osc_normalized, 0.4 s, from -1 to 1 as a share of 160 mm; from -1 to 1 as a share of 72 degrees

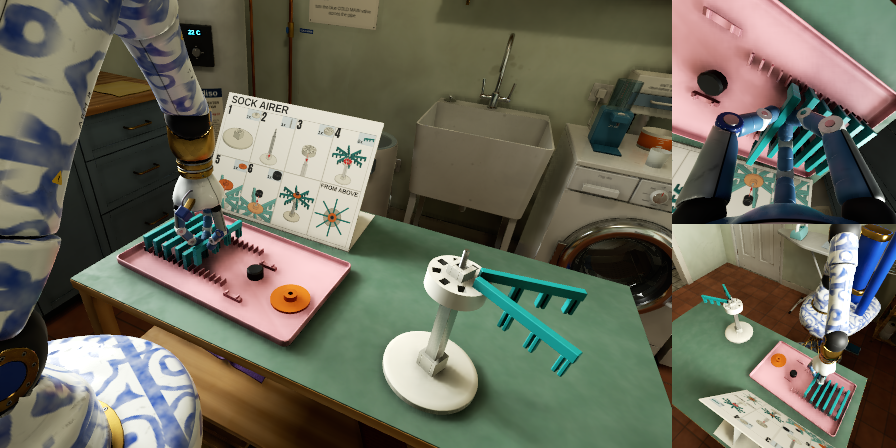R 386 297 66, 0 0 -100, -33 94 0, 5, tips 0 -14 146, 6 6 144, -6 6 144. Camera 128 -316 514, 61 60 -53, 73 -68 8

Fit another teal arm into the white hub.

[0.185, -0.401, 0.312, -0.002, -0.003, -0.057, 0.91, 0.000, 0.000, 0.000, 0.005, -0.007, 0.006, -0.007, -0.005, 0.001]
